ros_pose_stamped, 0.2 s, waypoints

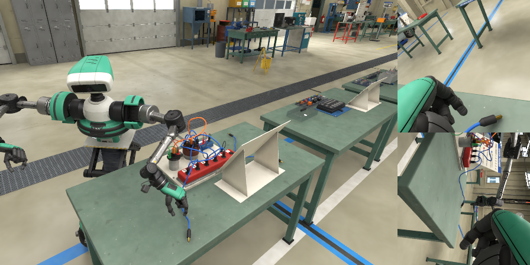R 466 -247 179, 66 40 -64, -42 90 12, 15, tips 15 26 124, 15 69 125, 6 43 74, -10 40 66, -21 39 59. L 604 525 110, 19 16 -97, -8 -98 -18, 21, tips 15 -22 124, 15 -71 125, 6 -44 74, -10 -40 66, -21 -39 59. Base. Camera 1359 620 917, -88 -3 -48, -6 100 4
right_pose: {position: {x: 0.4658, y: -0.2468, z: 0.1789}, orientation: {x: -0.172, y: 0.888, z: 0.148, w: 0.400}}
right_gripper: {position: 0.0152}
right_thumb: {thumb_x: 0.0149, thumb_y: 0.0259, thumb_z: 0.1240}
right_index: {index_x: 0.0148, index_y: 0.0688, index_z: 0.1255}
right_middle: {middle_x: 0.0064, middle_y: 0.0434, middle_z: 0.0740}
right_ring: {ring_x: -0.0098, ring_y: 0.0399, ring_z: 0.0658}
right_little: {little_x: -0.0214, little_y: 0.0391, little_z: 0.0593}
left_pose: {position: {x: 0.6045, y: 0.5249, z: 0.1098}, orientation: {x: -0.991, y: 0.047, z: -0.092, w: 0.087}}
left_gripper: {position: 0.0205}
left_thumb: {thumb_x: 0.0146, thumb_y: -0.0220, thumb_z: 0.1243}
left_index: {index_x: 0.0150, index_y: -0.0712, index_z: 0.1253}
left_middle: {middle_x: 0.0065, middle_y: -0.0440, middle_z: 0.0741}
left_ring: {ring_x: -0.0099, ring_y: -0.0401, ring_z: 0.0658}
left_little: {little_x: -0.0212, little_y: -0.0394, little_z: 0.0593}
base: {forward: 0.0000, left: 0.0000, turn_left: 0.000}

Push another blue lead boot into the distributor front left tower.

right_pose: {position: {x: 0.4660, y: -0.2469, z: 0.1791}, orientation: {x: -0.172, y: 0.888, z: 0.148, w: 0.401}}
right_gripper: {position: 0.0153}
right_thumb: {thumb_x: 0.0150, thumb_y: 0.0257, thumb_z: 0.1240}
right_index: {index_x: 0.0145, index_y: 0.0690, index_z: 0.1250}
right_middle: {middle_x: 0.0063, middle_y: 0.0441, middle_z: 0.0736}
right_ring: {ring_x: -0.0099, ring_y: 0.0399, ring_z: 0.0654}
right_little: {little_x: -0.0208, little_y: 0.0394, little_z: 0.0588}
left_pose: {position: {x: 0.6115, y: 0.5534, z: 0.0835}, orientation: {x: -0.991, y: 0.031, z: -0.103, w: 0.084}}
left_gripper: {position: 0.0203}
left_thumb: {thumb_x: 0.0147, thumb_y: -0.0218, thumb_z: 0.1243}
left_index: {index_x: 0.0145, index_y: -0.0712, index_z: 0.1253}
left_middle: {middle_x: 0.0064, middle_y: -0.0439, middle_z: 0.0742}
left_ring: {ring_x: -0.0100, ring_y: -0.0401, ring_z: 0.0656}
left_little: {little_x: -0.0210, little_y: -0.0394, little_z: 0.0593}
base: {forward: 0.0002, left: -0.0001, turn_left: 0.000}
